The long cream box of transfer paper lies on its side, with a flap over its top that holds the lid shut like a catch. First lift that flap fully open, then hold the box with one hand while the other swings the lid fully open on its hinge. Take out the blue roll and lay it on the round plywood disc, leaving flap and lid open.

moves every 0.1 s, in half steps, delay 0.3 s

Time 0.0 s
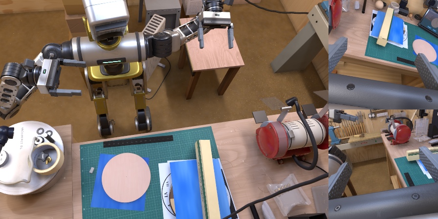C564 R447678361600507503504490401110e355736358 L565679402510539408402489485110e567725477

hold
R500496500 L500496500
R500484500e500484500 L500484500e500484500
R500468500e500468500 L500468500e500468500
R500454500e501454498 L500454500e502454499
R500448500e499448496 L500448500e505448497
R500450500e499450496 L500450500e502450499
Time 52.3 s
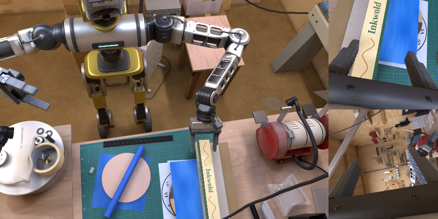C564 R432647323593500463500600500079e335689381 L555722315505572431400500493075e588684415

hold
hold
hold
hold
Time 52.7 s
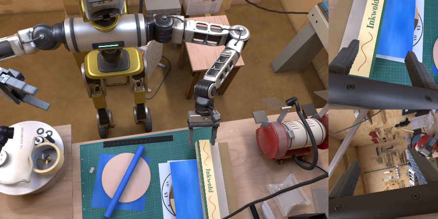C564 R432647323593500463500600500079e335689381 L554720318505572431400500493075e588683418

hold
hold
hold
hold
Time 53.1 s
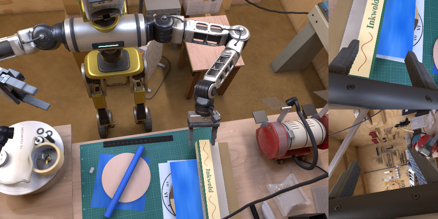C564 R432647323593500463500600500079e335689381 L554720318505572431400500493075e588683418

hold
hold
hold
hold
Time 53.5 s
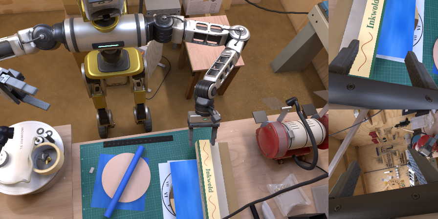C564 R432647323593500463500600500079e335689381 L554720318505572431400500493075e588683418

done
